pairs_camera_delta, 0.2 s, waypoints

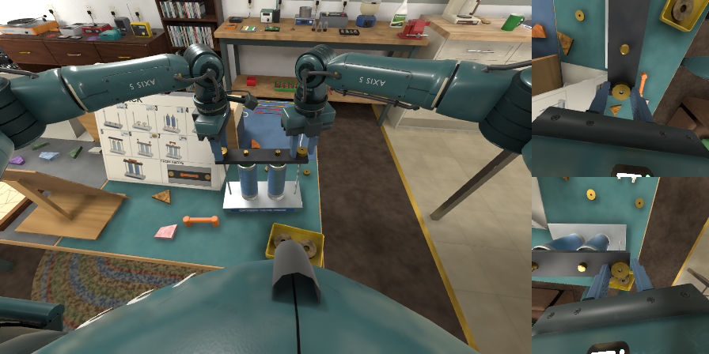R 95 -69 547, 1 66 75, 97 -19 16, 38. L -116 -70 544, 0 66 76, -14 75 -65, 37. Base. Head 6 49. Camera 1385, 0 -66 -75

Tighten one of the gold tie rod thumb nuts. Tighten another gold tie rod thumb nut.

R: position x=+0 y=+0 z=+0 rotation rx=+0.0 ry=-17.8 rz=-20.3 | L: position x=+0 y=+0 z=+0 rotation rx=+0.3 ry=-17.8 rz=-20.3 | base forward=+0 left=+0 turn_left=+0.0
